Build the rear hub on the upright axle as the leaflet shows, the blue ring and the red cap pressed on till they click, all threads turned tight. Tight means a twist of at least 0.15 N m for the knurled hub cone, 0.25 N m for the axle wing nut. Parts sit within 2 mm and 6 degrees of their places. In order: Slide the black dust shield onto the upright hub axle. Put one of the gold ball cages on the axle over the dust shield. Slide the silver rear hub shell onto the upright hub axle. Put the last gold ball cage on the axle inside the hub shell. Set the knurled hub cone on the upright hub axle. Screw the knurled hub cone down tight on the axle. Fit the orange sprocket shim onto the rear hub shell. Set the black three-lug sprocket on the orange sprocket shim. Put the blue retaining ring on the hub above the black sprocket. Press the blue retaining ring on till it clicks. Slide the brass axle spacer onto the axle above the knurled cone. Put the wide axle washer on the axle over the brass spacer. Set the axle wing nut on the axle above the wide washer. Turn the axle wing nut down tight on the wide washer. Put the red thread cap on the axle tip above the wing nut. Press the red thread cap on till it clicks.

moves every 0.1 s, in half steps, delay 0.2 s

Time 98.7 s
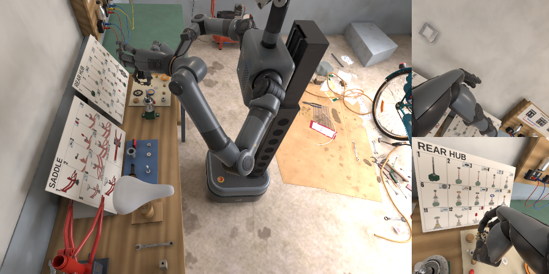C552 R431697487487594469413504549009t517528607i525562610m506544568r487541561e500658571 L450606426454515588589508545096t517513622i529394623m506393625r482393621e538670359

R526464448500486500500
R521474460500488500500e486486479
R514482471500492500500
R507492488
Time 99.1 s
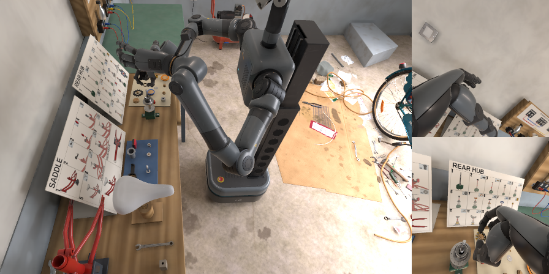C552 R437688474490594467408503538009t517528607i525562610m506544569r487541561e497656565 L450606426454515588589508545096t517513622i529394623m506393625r482393621e538670359

hold
hold
hold
R500500500
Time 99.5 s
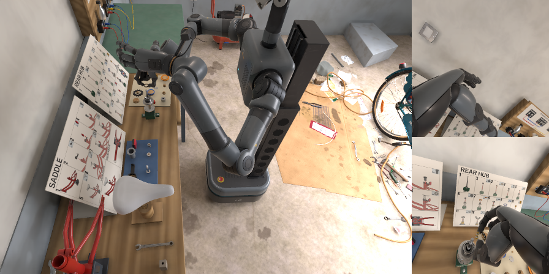C552 R439687472491594467407503536009t517528607i525562610m506544569r487541561e496655564 L450606426454515588589508545096t517513622i529394623m506393625r482393621e538670359

R500500498
R501504490
R501506482498500498500
R500506480
R499506482498500500500
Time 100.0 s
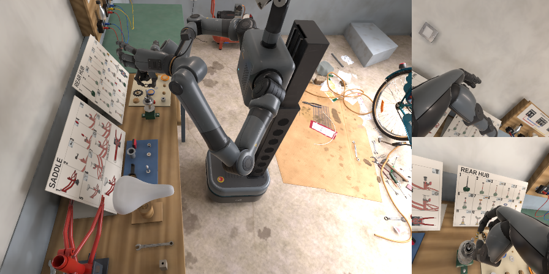C552 R439687470491594467407504536009t517528607i525562610m506544569r487541561e495656563 L450606426454515588589508545096t517513622i529394623m506393625r482393621e538670359

R501508490498500500500
R500508498
R500512500
R500520500
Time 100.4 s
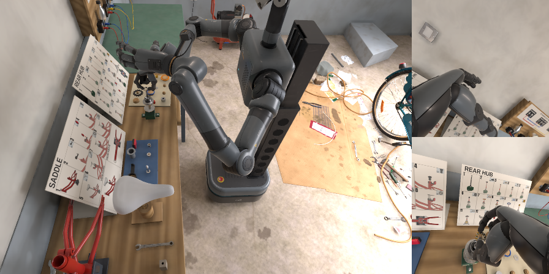C552 R439689467492594466407505536009t517528607i525562610m506544569r487541561e495657561 L450606426454515588589508545096t517513622i529394623m506393625r482393621e538670359

R500532500
R500542500
R502544500
R502542500e504510502
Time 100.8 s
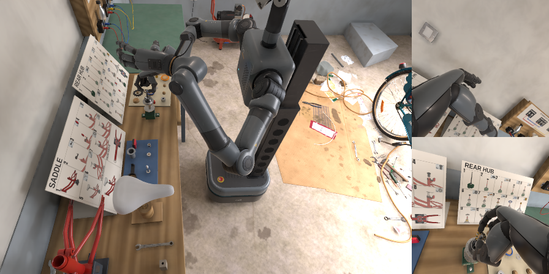C552 R439694467492594466407505536009t517528607i525562610m506544569r487541561e495660561 L450606426454515588589508545096t517513622i529394623m506393625r482393621e538670359

R502534500e504508502
R500524500
R500514500
hold
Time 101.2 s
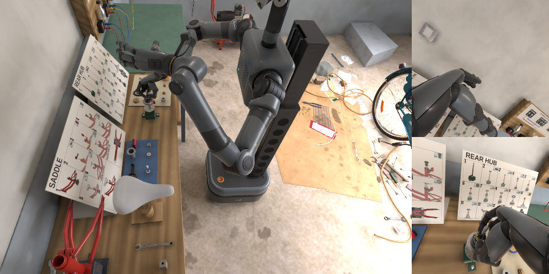C552 R439703467492594466407505536009t517528607i525562610m506544569r487541561e496663561 L450606426454515588589508545096t517513622i529394623m506393625r482393621e539670359

hold
hold
R500502502i500497498
Rt500501500i500499499
R500500500t500499500i500501500
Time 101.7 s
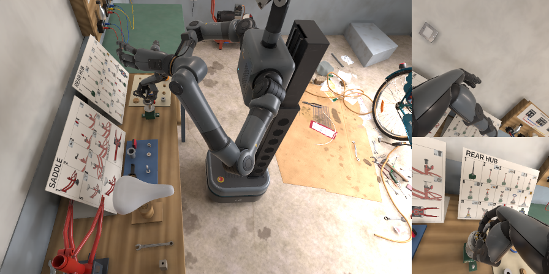C552 R439703467492594466407505536009t517528607i525562610m506544569r487541561e496663561 L450606426454515588589508545096t517513622i529394623m506393625r482393621e539670359

R500498502t500498500i500501500
R505498512502496500500t500497500i500502500
R512498527504492500500t500495500i501506500m500500501r500500501
R519504540508486501500t500491501i501511500m500500504r500499503
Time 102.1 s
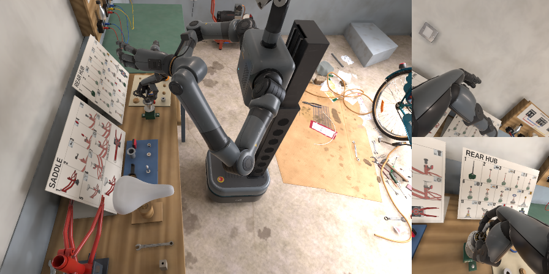C552 R439703468492594466407505536011t517526607i525563609m506544569r487541561e497663562 L450606426454515588589508545096t517513622i529394623m506393625r482393621e539670359

R522512548512478499500m500500505r500499504
R526522550516474499500t501496500r500500504
R525526546516474501500m500500502
R516518529510484501500m500500501
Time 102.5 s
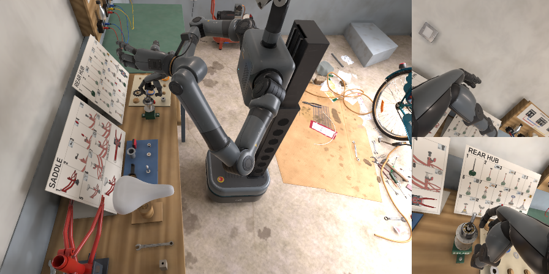C552 R444706478496596474402502522025t517518608i526574609m506544573r487540565e502661572 L450606426454515588589508545096t517513622i529394623m506393625r482393621e539670359

R505506510m500500501r500500501
L500500498
R500500498
R500500498i500501500
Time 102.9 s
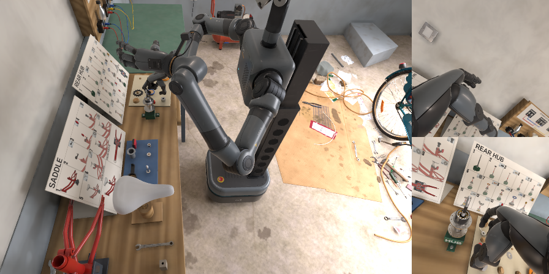C552 R446708482497597478401501515025t518518607i526574609m506544574r487540566e504660575 L450606426454515588589508545096t517513622i529394623m506393625r482393621e539670359

Rt500499504i500504505m500500505r500500501
Rt499491512i501513513m500503521r500499513
R500500502t499479515i502524514m500525542r500513540
Rt500474510i502526507m500549542r497544552
